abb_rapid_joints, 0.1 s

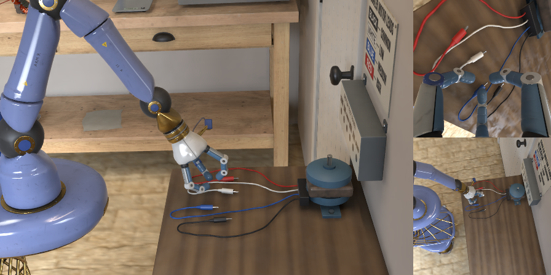R joints -30 17 -25 133 3 2 73, 508 26 52, 50 -6 -87, 32 -92 24, 28, tips 0 -22 133, 19 11 132, -19 11 132. Torso joints 472. Base. Camera 592 -1232 885, -6 87 -49, 100 4 -6
MoveAbsJ [-29.9,17.2,-25.1,132.8,2.7,2.4,72.6], vmax, fine, tool0;
g_MoveTo 28.2;
Set_thumb [0.0,-22.3,132.9];
Set_index [19.1,11.0,132.4];
Set_middle [-19.1,11.0,132.4];
Set_torso [472.0];
Set_base [0.0,0.0,0.0];

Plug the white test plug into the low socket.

MoveAbsJ [-28.5,18.3,-23.8,133.1,3.0,0.8,72.5], vmax, fine, tool0;
g_MoveTo 28.1;
Set_thumb [0.0,-22.2,132.9];
Set_index [18.9,11.5,132.5];
Set_middle [-19.3,11.1,132.3];
